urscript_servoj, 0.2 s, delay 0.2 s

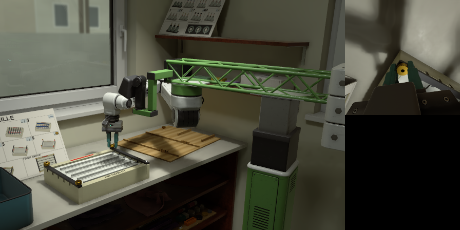R joints 45 104 -90 141 99 -80 154, 683 102 96, 0 0 -100, -86 -51 0, 24. Torso joints 265. Base. Camera -445 1355 678, 51 -82 -25, -84 -54 3
servoj([0.7911, 1.8073, -1.5631, 2.4647, 1.7229, -1.3957, 2.6949])
rq_move(190)
set_torso([0.265])
set_base([0.000, 0.000, 0.0000])

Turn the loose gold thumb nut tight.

servoj([0.7905, 1.8077, -1.5639, 2.4673, 1.7216, -1.3948, 2.7059])
rq_move(149)
set_base([0.000, 0.000, 0.0001])
